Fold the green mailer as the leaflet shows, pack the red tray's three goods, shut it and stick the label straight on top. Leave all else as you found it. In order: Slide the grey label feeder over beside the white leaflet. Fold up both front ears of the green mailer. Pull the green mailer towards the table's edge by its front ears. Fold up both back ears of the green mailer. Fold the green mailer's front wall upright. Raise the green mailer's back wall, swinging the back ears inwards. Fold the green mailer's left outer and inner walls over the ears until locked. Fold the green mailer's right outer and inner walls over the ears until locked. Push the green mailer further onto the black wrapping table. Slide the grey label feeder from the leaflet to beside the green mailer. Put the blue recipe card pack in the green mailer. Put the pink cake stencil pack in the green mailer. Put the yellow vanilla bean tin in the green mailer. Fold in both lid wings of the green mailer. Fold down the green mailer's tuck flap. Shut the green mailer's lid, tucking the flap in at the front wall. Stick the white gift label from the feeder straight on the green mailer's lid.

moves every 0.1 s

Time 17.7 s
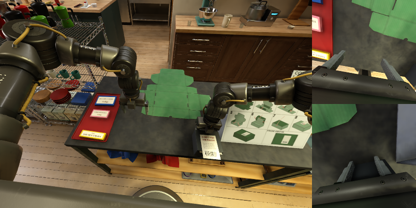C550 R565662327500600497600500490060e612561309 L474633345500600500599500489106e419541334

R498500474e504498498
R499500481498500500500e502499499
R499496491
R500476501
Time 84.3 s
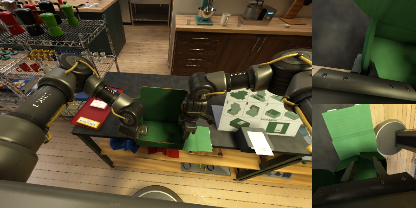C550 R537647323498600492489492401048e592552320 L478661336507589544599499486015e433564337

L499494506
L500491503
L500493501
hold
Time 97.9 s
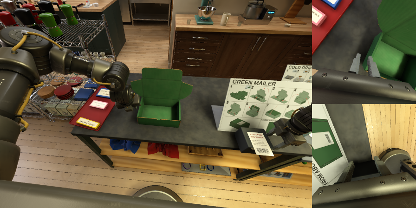C550 R646656313499600499489499401060e653552261 L465638358502593538598492517022e413544333

R491527502 L456495499483468491500e461492487
R487513502 L453499498484467491500
R481504501 L449506496487466493500
R474500501 L446514494489466495500
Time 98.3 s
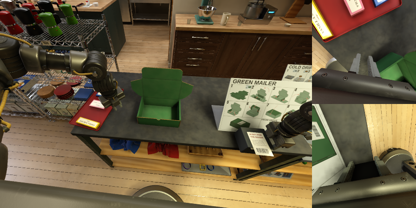C550 R641660313500600500489500401060e651556264 L444638357500599517576489564022e395543327

R467500503 L444520494490466496500
R465500505 L443522494491468497478
R464500505e492499516 L449520494492472498500e474511483
R465500505 L458516494493476499500e480508487
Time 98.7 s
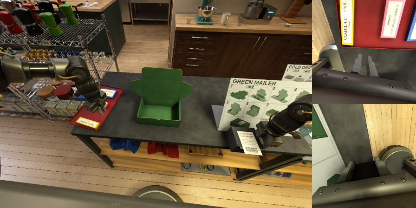C550 R629660314500600500490500401060e650556268 L422647355499600503540497592008e381550320

R466500505 L472511496496483499500e486505491
R467500504 L484507498498490499500e492504494
R466500503e491503516 L493503500499496500500
R465500503 Le500502500
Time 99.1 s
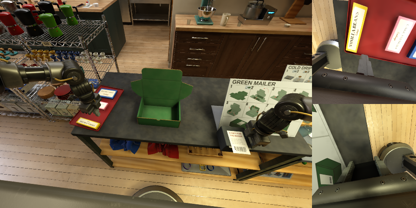C550 R617660316500600500489500401060e646555275 L416649354500600500527500596000e377552317

R466500504
R465500504 L499499501
R465500503
R465500503
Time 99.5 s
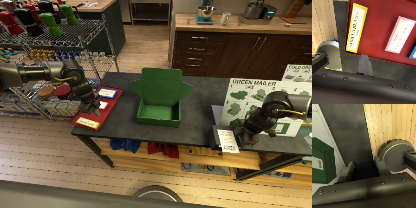C550 R604661317500600500489500401060e642557282 L416649354500600500527500596000e377552317

R465500504
R465500504
R465500504
R465500503
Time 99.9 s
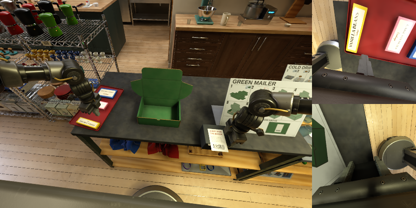C550 R592661319500600500489500401060e636559289 L416649354500600500527500596000e377552317

R465500503
R467500503
R477500502
R490500501
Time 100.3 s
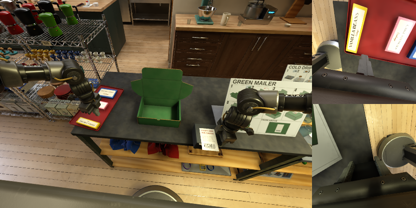C550 R583661319500600500489500401060e630560296 L416650354500600500527500596000e377552317

R509500497e505497495
R522500490500497500500e517494484
R524500470500486500500
R517500451500473500500
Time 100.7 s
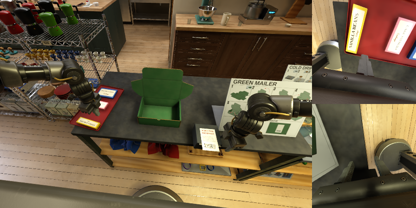C550 R591661310500600500504500400060e636559289 L416650354500600500527500596000e377552317

R507500448501466499500
R498500455501465499500
R490500464501464499500
R484501473502464499500e494506506
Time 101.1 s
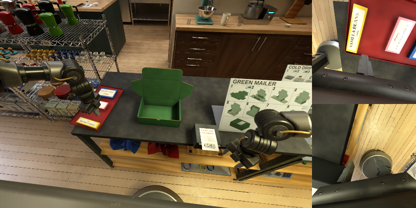C550 R589661292501600502554502416060e642561282 L416650354500600500527500596000e377552317

R478501480502464499500e486505518
R473501486502464498500
R466500495502465498500
R461500504503466498500
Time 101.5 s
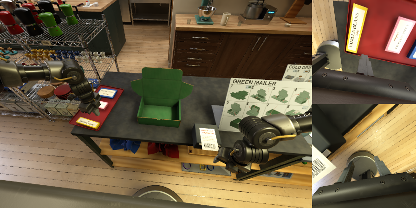C550 R576661288501600506590502456060e632564294 L416649354500600500527500596000e377552317

R461500509503470498500
R465500510502476498500
R476500508502484498500
R485500504501490499500
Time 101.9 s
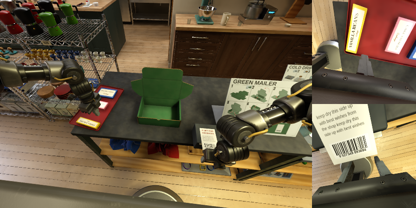C550 R564661292501599510599500487060e614567307 L416649354500600500527500596000e378552317

R494500501500495500500
hold
R500500500
hold
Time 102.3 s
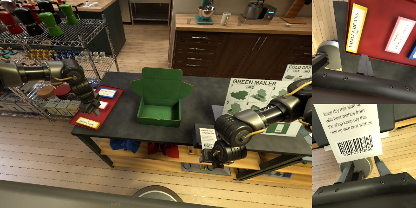C550 R562661292501600510599500490060e612567308 L416649354500600500527500596000e377552317

hold
hold
hold
L500499500
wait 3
R500500500500500500533
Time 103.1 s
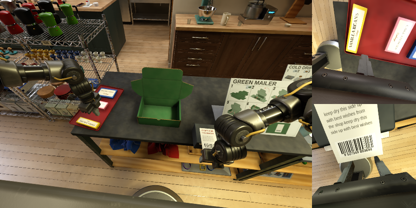C550 R562661292501600510599500490060e612567308 L416649354500600500527500596000e377552317

hold
hold
hold
hold
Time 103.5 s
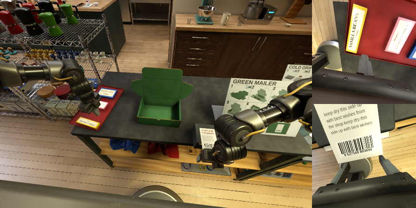C550 R562661292501600510599500490092e612567308 L416649354500600500527500596000e377552317

hold
R501500505503500500500
R502499515508500499500
R503499524510500499500
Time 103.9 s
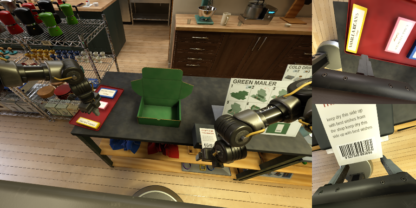C550 R563661295501599515599500490093e612567308 L416649354500600500527500596000e377552317

R503498529510500499500e500495500
R503499530508500499500
R503499527
R503500524
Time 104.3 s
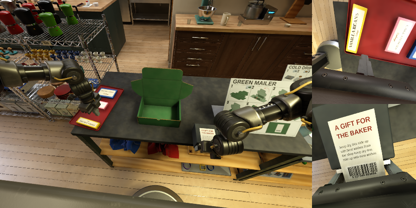C550 R564661306503597524599500490093e614566308 L416649354500600500527500596000e378552317

R503500529 L500500500
R503500532
R502500530
R502498532
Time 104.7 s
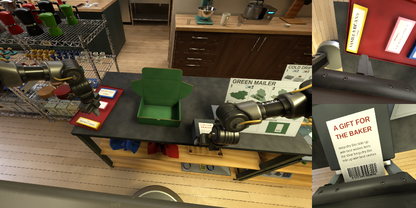C550 R565661315502597523600500490093e617565306 L416649354500600500527500596000e377552317

R503498534
R503499535
R502500536
R502500535e497496502
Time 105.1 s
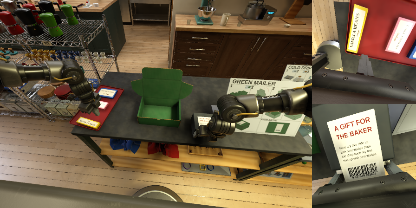C550 R566661325502597522600500491093e618564306 L416649354500600500527500596000e377552318

R502499534e497494503
R502499534
R503499535
R503499530
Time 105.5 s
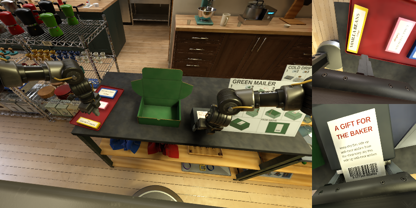C550 R567661335502597523600500491093e617562307 L416649355500600500527500596000e377552318

R502499520
hold
hold
hold
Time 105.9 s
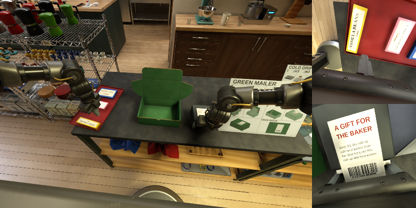C550 R567661338502597524600500490093e616562307 L416649354500600500527500596000e377552317

R498485491500501500500 L499515500
R497471479497501500500 L498530501
R498459480493500501500 L499533500
R499450489491500501500 L501526498
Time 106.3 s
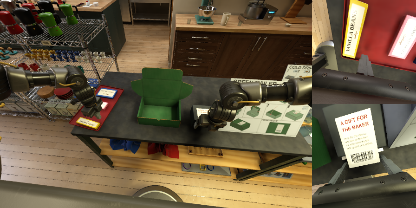C550 R567650332502598520599500490093e618554306 L415659354500600499527501596000e379558317

R501447498490500501500e499458498 L505515497
R502447505491501500500e495452498 L508506498
R504450511492501500500e492453497 L512501499500498500500
R504453515493500501500e491459496 L515500500500496500500
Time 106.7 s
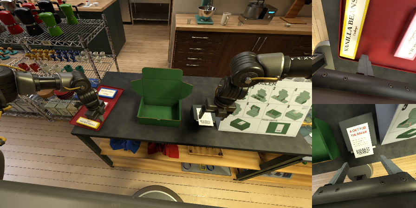C550 R567627334501600508599500489093e617535305 L419663353500600500526500596000e381561319

R503461515494500501500e490464496 L516500500500495500500
R504469513495500500460e490471497 L516500500500495500500
R503479509497500500460e491482499 L516500500500496500500
R501488505498500500460 L516500500500496500500
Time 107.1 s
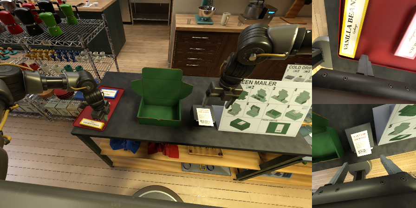C550 R569614340500600501599500489089e613523303 L425663353500600500520500598000e385562322

R500494502499500500460 L516500500500495500500e510499506
R500498501500500500461 L516500500500495500500
L510499500
L502496501
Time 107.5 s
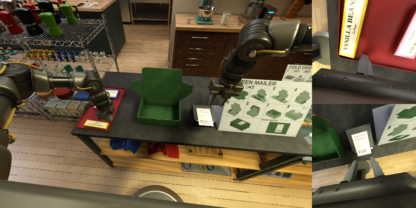C550 R569612341500600500599500489035e612522303 L431663353499600500514500599000e389562324

R500500499 L493479504
L485461509500500499540
L483458521500499499540
L483466533500498500540
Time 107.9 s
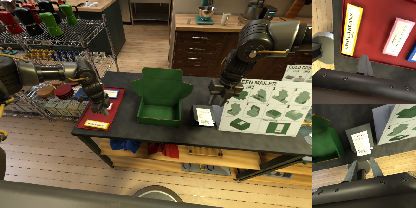C550 R569612340500600500599500489035e613522303 L426650358501600500513500599000e385554322

L483476544500497501540
L483485550500497501540e525490514
L483488552500497500540e532493517
L483489550500497500540
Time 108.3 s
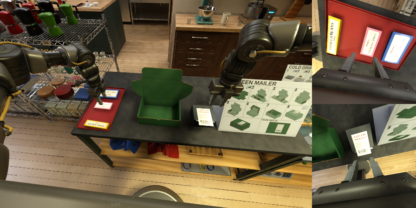C550 R569612340500600500599500489035e613522303 L419642378501600500509500600058e395550327

L485492541500497501540
L488494533500497501531
L491496523
L495497515
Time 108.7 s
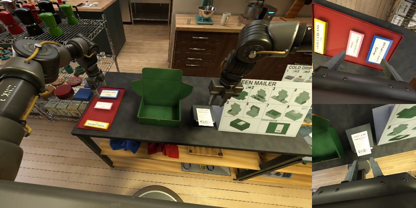C550 R569613340500600500599500489035e613522303 L414639393501600499505501600103e413553334

L498499507501500501500
L499500502
hold
hold
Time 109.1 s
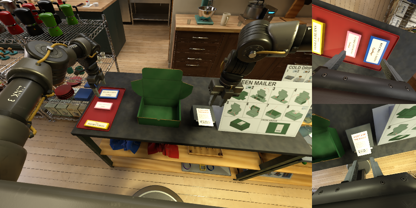C550 R569613340500600500599500489035e613522303 L413639395500600500505500600103e417554335

B501500500
B509500500
B523500500
B533500500
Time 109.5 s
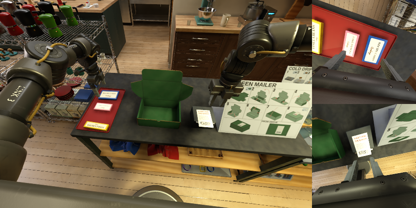C550 R569612341500600501599500489035e613522305 L413638396500600500505500600103e417554337

B534500500
B524500500
hold
hold
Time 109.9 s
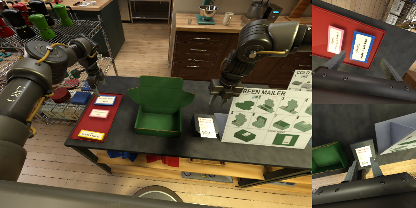C551 R569614338500600499599500489035e612522297 L413641393499600498505502600103e416554329

hold
hold
hold
hold
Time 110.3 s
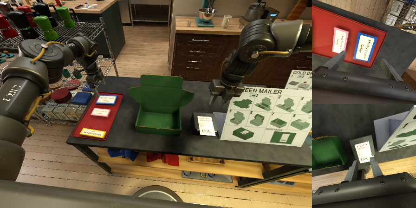C549 R569611341500600501599500489035e614522306 L413637396500600501505499600103e416554337

L502508508499500500500
L501506506
hold
hold
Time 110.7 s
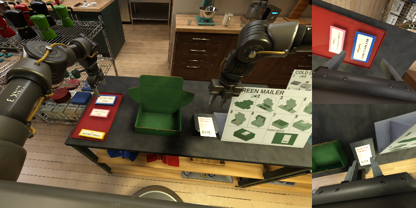C550 R569613340500600500599500489035e613522302 L413640394500600499505501600103e416554333

R500498496 L501514496501501500500
L503535500500502500500
L503544503500502500500
L502538503501502500496
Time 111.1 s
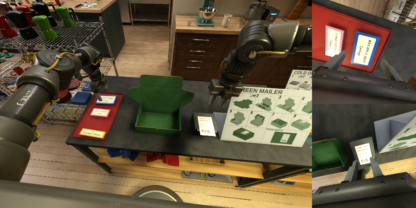C550 R569613340500600500599500489035e613522303 L414651395500600500507500600103e419563334

L501530499
L500522498
L500515500
L500510501
